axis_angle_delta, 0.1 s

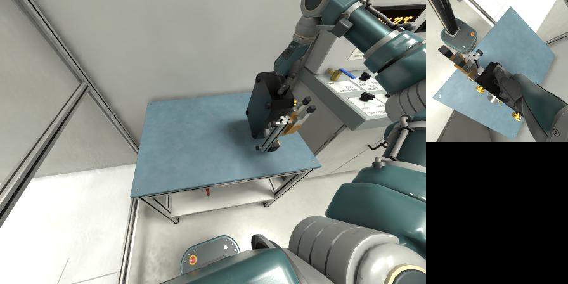R 501 -439 1134, -6 -54 -84, 12 83 -54, 0, tips 55 100 78, 23 51 63, 5 47 59, -12 45 56, -29 42 59. Base. Head -17 52. Camera 132 -33 1416, 58 -17 -79, -29 -96 -1

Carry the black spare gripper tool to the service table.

position: -0.1 0.4 1.2; rotation: 0.03 -1.00 0.00 3.1; thumb: 0.0 0.0 0.0; index: 0.0 0.0 -0.3; middle: 0.0 0.1 -0.2; ring: 0.0 0.1 -0.3; little: 0.1 0.0 -0.1
base: 0.0 0.0 0.0
